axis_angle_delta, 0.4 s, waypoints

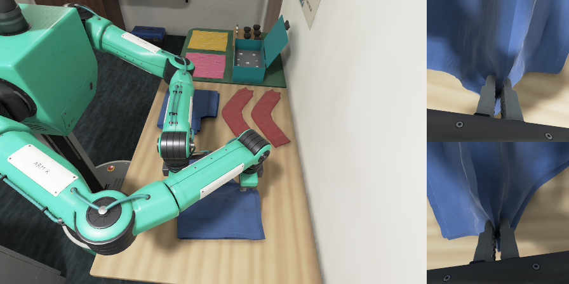R 712 -191 118, 0 0 -100, -9 100 0, 7. L 510 -210 119, 0 0 -100, 9 -100 0, 8. Base. Camera 630 -578 804, -4 63 -77, 100 9 3

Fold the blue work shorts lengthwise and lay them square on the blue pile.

right position: 0.1 0.0 4.7; rotation: 0.75 0.28 0.60 0.6; gripper: 0.5
left position: 0.0 0.0 4.8; rotation: 0.72 0.33 0.61 0.6; gripper: 0.5
base: 0.0 0.0 0.0
